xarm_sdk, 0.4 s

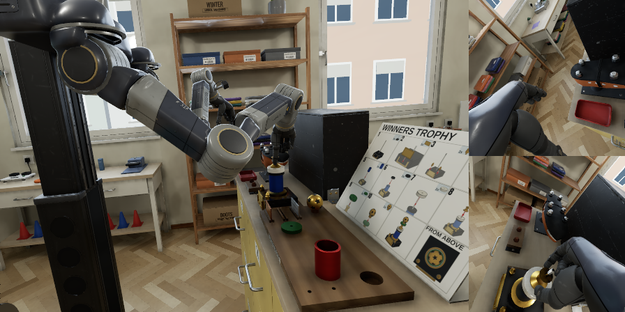R 504 76 163, -13 9 -99, 31 95 5, 19, tips 15 23 124, 15 71 126, 6 43 72, -10 41 65, -22 40 59. L 375 429 260, 0 0 -100, -72 -69 0, 96, tips 15 12 123, 21 -106 124, 4 -106 125, -13 -107 122, -28 -104 102. Base. Camera 287 -770 361, 9 98 -20, 99 -11 -7
right.set_servo_cartesian([504.1, 76.0, 163.0, 177.2, -8.8, 162.6])
right.set_gripper_position(168)
right.move_thumb(15.1, 22.9, 124.3)
right.move_index(15.1, 71.0, 125.6)
right.move_middle(6.3, 42.7, 72.5)
right.move_ring(-9.7, 40.9, 64.8)
right.move_little(-21.8, 39.6, 58.5)
left.set_servo_cartesian([374.8, 429.4, 260.5, 179.7, 0.0, -46.2])
left.set_gripper_position(850)
left.move_thumb(15.0, 12.0, 123.1)
left.move_index(21.1, -105.7, 124.2)
left.move_middle(4.0, -106.2, 125.3)
left.move_ring(-12.5, -106.9, 121.5)
left.move_little(-28.1, -104.4, 102.2)
base.move(0.0, 0.0, 0.0)

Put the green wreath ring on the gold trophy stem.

right.set_servo_cartesian([505.4, 75.5, 180.9, 177.2, -8.8, 162.6])
right.set_gripper_position(166)
right.move_thumb(15.0, 23.0, 124.3)
right.move_index(14.7, 70.1, 125.5)
right.move_middle(6.3, 43.3, 73.5)
right.move_ring(-9.7, 39.9, 66.1)
right.move_little(-20.8, 38.6, 59.9)
left.set_servo_cartesian([374.8, 429.6, 260.4, 179.7, 0.0, -46.2])
base.move(-0.1, -0.1, 0.0)
